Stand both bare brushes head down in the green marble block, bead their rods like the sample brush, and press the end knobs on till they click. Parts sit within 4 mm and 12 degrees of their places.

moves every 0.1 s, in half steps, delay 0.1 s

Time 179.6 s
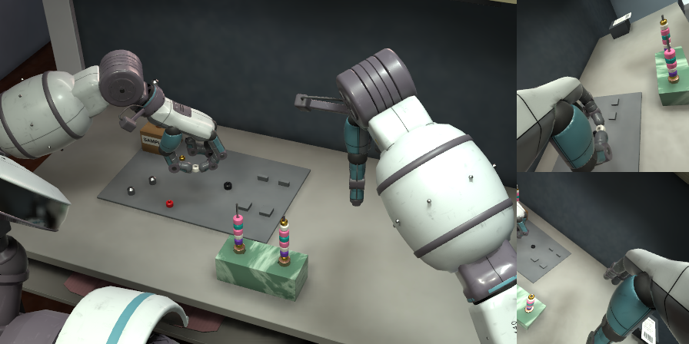C537 R539690501500600499527501596119t521486652i530630654m506630655e580699393 L467735558501600501403501478002t524458633i527427635m508445581e334719539

L550458406497470499500
L548458407500474500500
L548458407500476500500
L549458409500478500500
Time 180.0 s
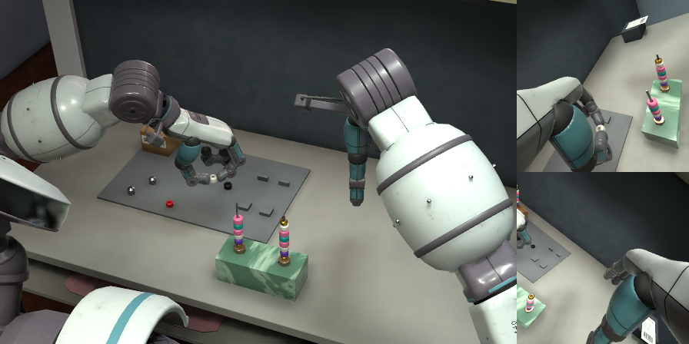C537 R539690501500600499527501596119t521486652i530630654m506630655e580699393 L477726538501600501409502458002t524458633i527427635m508445581e346715541

L546460412500476500500e579460513
L541468420500474500500
L530486442500482500500
L520504464
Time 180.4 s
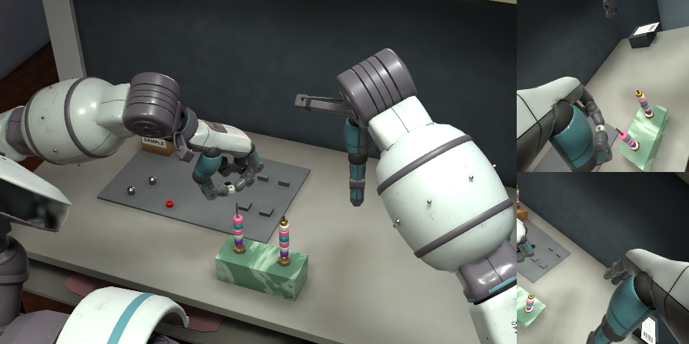C537 R539690501500600499527501596119t521486652i530630654m506630655e580699393 L485720522502600501417502444002t524458633i527427635m508445581e360708543

L507506486
hold
L500500500
hold
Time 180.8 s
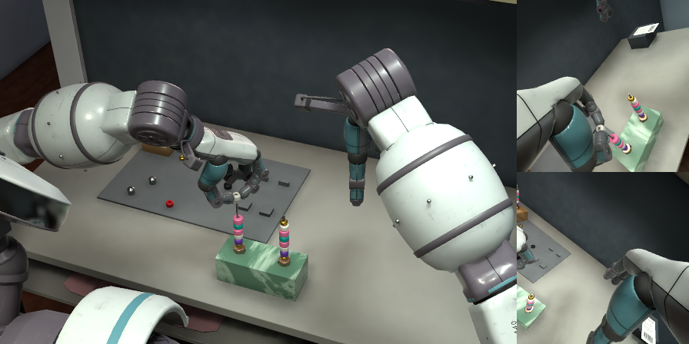C537 R539690501500600499527501596119t521486652i530630654m506630655e580699393 L486721520501600501417502444002t524458633i527427635m508445581e362709543

hold
hold
L498506501
L500512500
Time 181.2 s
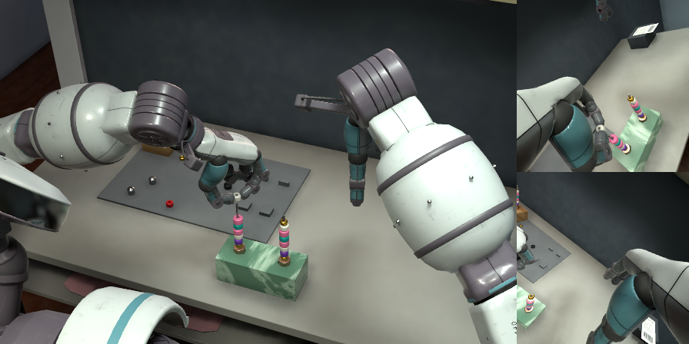C537 R539690501500600499527501596119t521486652i530630654m506630655e580699393 L486721520501600501417502444002t524458633i527427635m508445581e362709543

L500516500
L500514500
L500516500
L500518500
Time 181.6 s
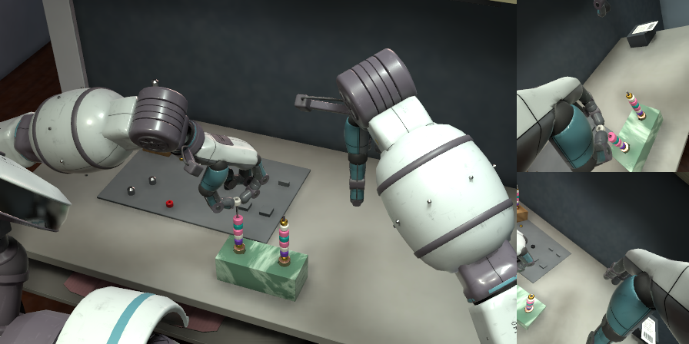C537 R539690501500600499527501596119t521486652i530630654m506630655e580699393 L486724520501600501417502444002t524458633i527427635m508445581e361711543

L500524500
L500528500t501498500
L500524500t500499500i500501500
L500516500t500501500i500499500
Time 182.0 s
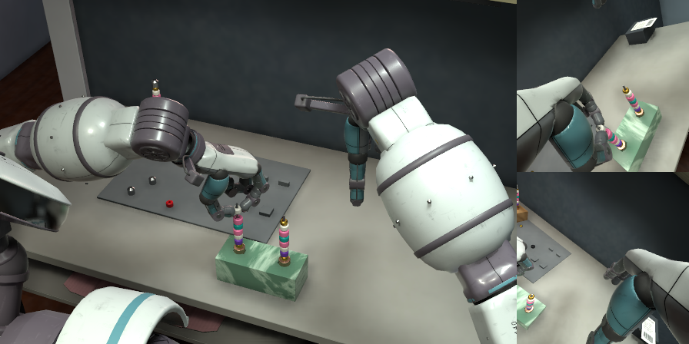C537 R539690501500600499527501596119t521486652i530630654m506630655e580699393 L486729520501600501417502444002t524458633i527427635m508445581e360714542

L500508500
Li500499500
Lt500501500i500499500
Lt500503500i500497500
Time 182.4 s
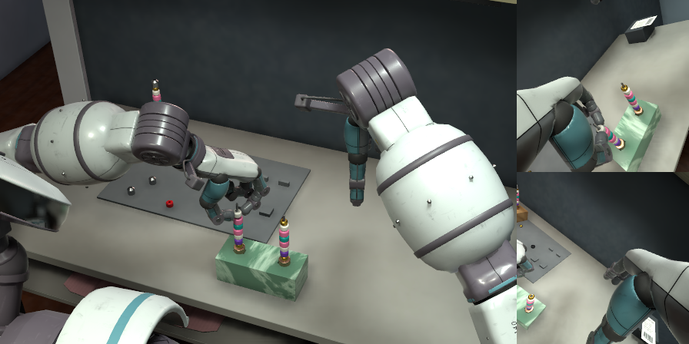C537 R539690501500600499527501596119t521486652i530630654m506630655e580699393 L486730520501600501417502444004t524459633i527425635m508445581e360715542

Lt500504500i500496500
Lt500503500i499496500m500501503
Lt500499500i499500500m500501507
L501486502m500500507e505480502
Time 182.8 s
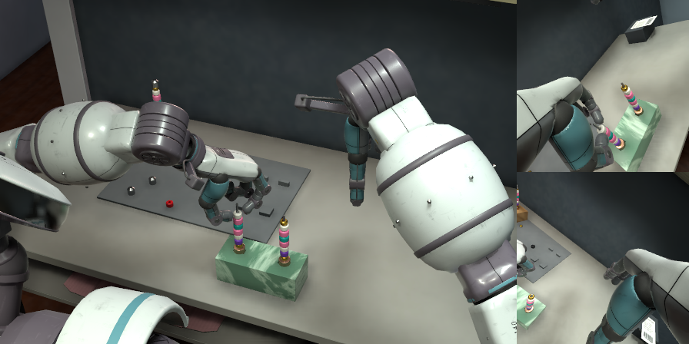C537 R539690501500600499527501596119t521486652i530630654m506630655e580699393 L486730520501600501417502444008t524462633i526421635m508446585e360715542

L499462503m500500507
L493450516m500500505
L486456538m500500503
L473480565m500500502
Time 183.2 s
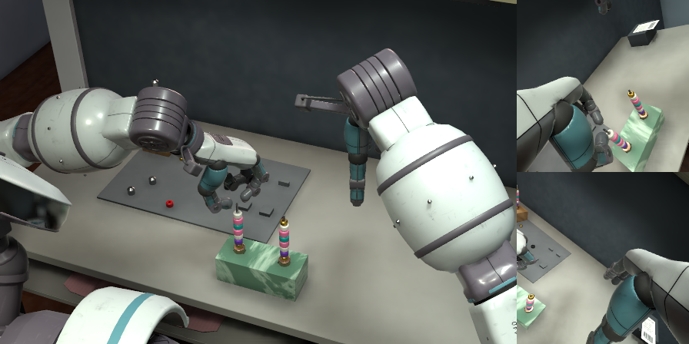C537 R539690501500600499527501596119t521486652i530630654m506630655e580699393 L485722523501600501417502444006t524461633i526423635m509446592e359710543

L465510588
L459530601
L458536604500498500500e438518491
L459534601e442512491
